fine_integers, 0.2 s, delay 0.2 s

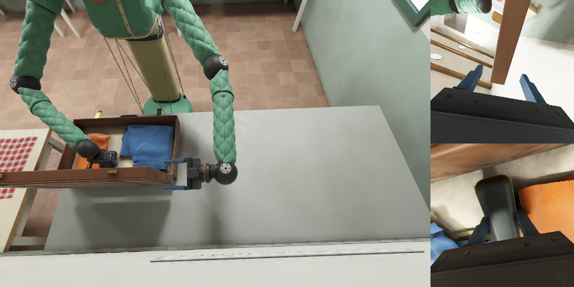R 826 -98 836, -1 0 -100, 2 -100 0, 60. L 1013 330 1204, 1 -100 1, 98 1 -21, 81. Base. Camera 1229 511 1894, -44 -1 -90, 2 100 -2
82582,-9845,83625,-31373,-258,132,5974,101321,32975,120356,10874,13625,-13579,8069,0,0,0

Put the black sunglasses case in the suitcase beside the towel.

82461,-9728,83044,-31414,-195,-13,4975,101353,32961,120374,10875,13622,-13562,8069,4,1,-3
